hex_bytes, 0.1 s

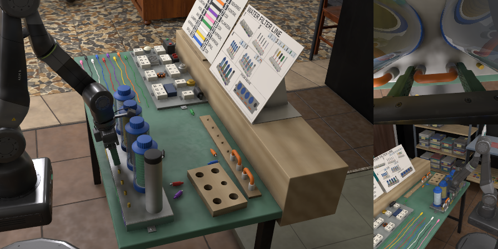R -220 907 1162, 15 99 5, 30 0 -95, 72. Base. Camera 957, 1 56 83, 100 -2 0

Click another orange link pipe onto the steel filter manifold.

8017FF8048008008006FD800800800
